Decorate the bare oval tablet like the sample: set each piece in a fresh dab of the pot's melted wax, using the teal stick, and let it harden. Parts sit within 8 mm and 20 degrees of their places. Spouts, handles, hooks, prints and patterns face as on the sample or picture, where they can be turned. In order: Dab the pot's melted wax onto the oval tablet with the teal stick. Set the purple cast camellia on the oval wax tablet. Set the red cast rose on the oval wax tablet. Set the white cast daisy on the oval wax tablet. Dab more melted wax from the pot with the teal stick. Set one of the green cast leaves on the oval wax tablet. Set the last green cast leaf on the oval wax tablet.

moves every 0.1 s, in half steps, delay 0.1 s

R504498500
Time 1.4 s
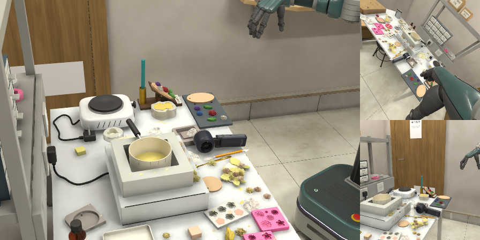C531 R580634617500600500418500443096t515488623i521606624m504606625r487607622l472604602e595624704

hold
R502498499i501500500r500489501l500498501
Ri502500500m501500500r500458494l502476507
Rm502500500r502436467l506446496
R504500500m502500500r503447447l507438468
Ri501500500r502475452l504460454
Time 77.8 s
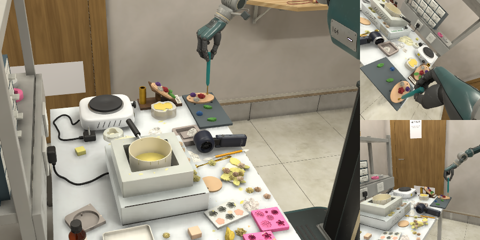C531 R531665634500600500412500452004t515536624i524557626m506554625r490543556l478541551e613584689

hold
hold
hold
R501486497
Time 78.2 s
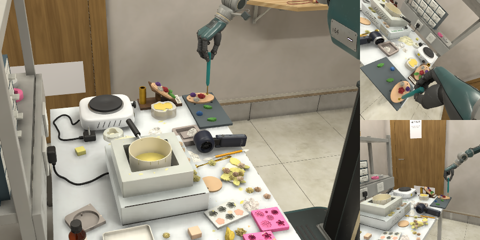C531 R531665634500600500412500452004t515536624i524557626m506554625r490543556l478541551e613584689

R501472497
R502466492
R507472487
R509482474
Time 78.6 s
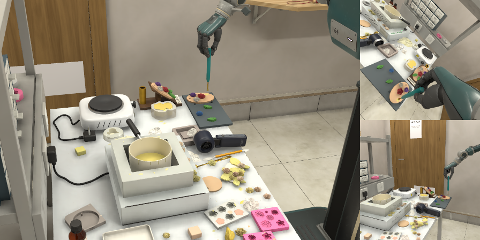C531 R531661633500600500412500452004t515536624i524557626m506554625r490543556l478541551e615583689

R511492466
R509500463
R509506467
R508514477
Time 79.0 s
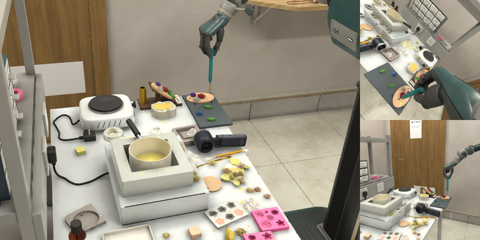C531 R533659627500600500412500452004t515536624i524557626m506554625r490543556l478541551e613584689

R507520487498500501500
R504524495
R502526499
R502518499
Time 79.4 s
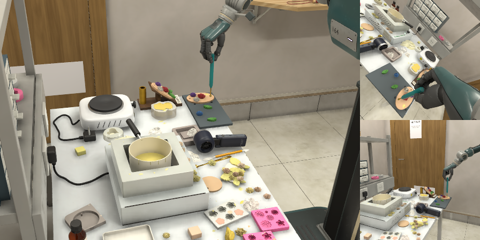C531 R534664625500600500412500452004t515536624i524557626m506554625r490543556l478541551e611585689

R502510499
hold
hold
Rt502511497i497489496
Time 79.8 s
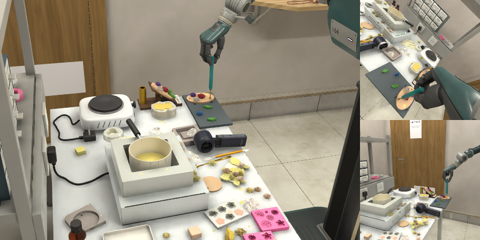C531 R534666625500600500412500452004t515536624i524557626m506554625r490543556l478541551e610585689

Rt502512496m500499499
Rt503514496i497488495m500498499
hold
R501498497
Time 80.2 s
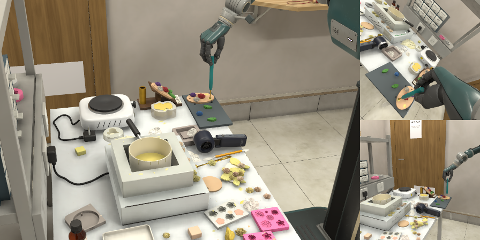C531 R534666625500600500412500452004t514537624i524557626m506554625r490543556l478541551e610585689

R503486496
R501470497t502511497i498489496m500499500
R494450497t502509497i498490497
R481438495e505504502
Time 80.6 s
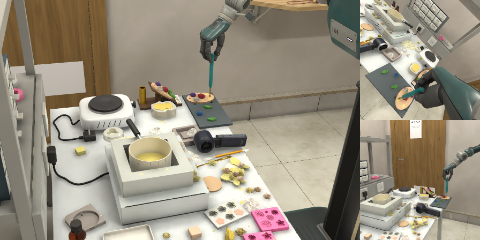C531 R533662625500600500412500452004t514537625i524557626m506554625r490543556l478541551e611585689

R451440491502500499500e476518498
R420448488
R402458484
R396460483
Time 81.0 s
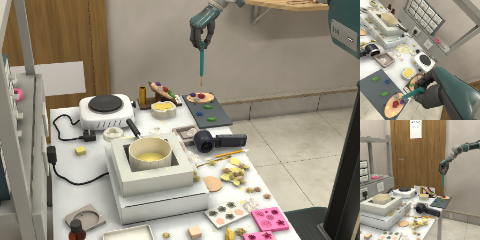C531 R521650624500600500412500452004t514536625i524557626m506554625r490543556l478541551e606588688

R398464482
R398468482t503512496i498489495m500499499
R399474484t503513496m500498499
R396482483t503514496
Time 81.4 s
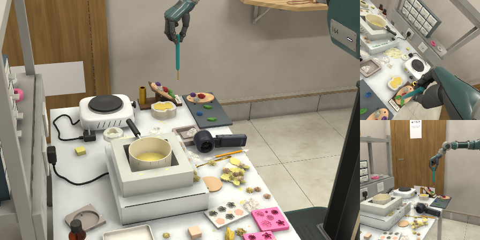C531 R499643620501600500412501452004t514536624i524557626m506554625r490543556l478541551e588593683

R396490483i497489496
R401496483503500501500i497488496e424508447
R417508487e438510450
R437518490e454512459
